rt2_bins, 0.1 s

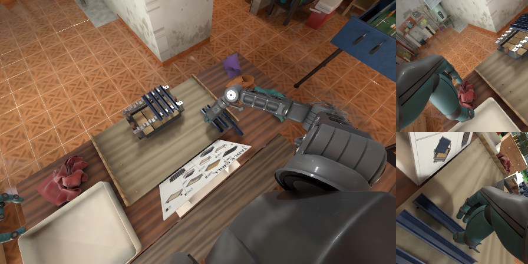R 387 -402 900, 21 -15 -97, 20 97 -11, 27, tips 15 26 124, 24 68 126, 6 68 126, -10 40 66. L 501 286 1255, 0 0 -100, -93 37 0, 40, tips 15 -9 124, 15 -84 125, 7 -43 74, -10 -40 66. Base. Head -50 68. Camera 197 -44 1659, 24 -29 -93, -77 -64 0

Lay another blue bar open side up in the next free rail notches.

0 128 128 123 128 128 128 182 128 128 128 128 128 128 128 128 128 128 128 128 128 128 128 128 128 128 149 128 128 128 128 128 128 128 128 128 128 128 128 128 128 128 128 128
